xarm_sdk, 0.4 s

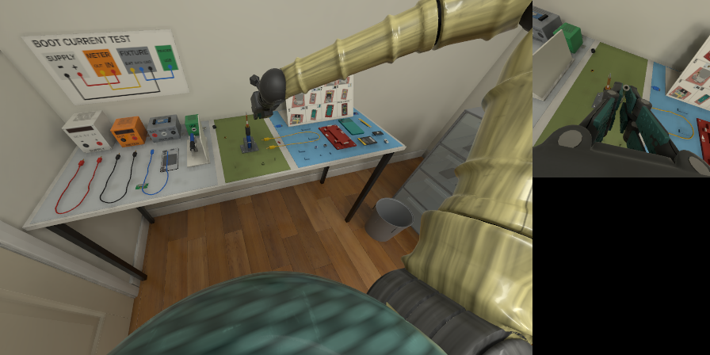R 784 -203 1018, 74 2 -67, 3 -100 0, 8. Base. Camera 126 -25 1371, 65 -21 -73, -31 -95 0
arm.set_servo_cartesian([783.6, -203.0, 1018.4, -179.9, -48.0, 1.6])
arm.set_gripper_position(64)
base.move(0.0, 0.0, 0.0)

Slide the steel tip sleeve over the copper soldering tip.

arm.set_servo_cartesian([820.2, -177.1, 1051.0, -179.9, -48.2, 3.3])
arm.set_gripper_position(0)
base.move(-0.1, 0.0, 0.0)
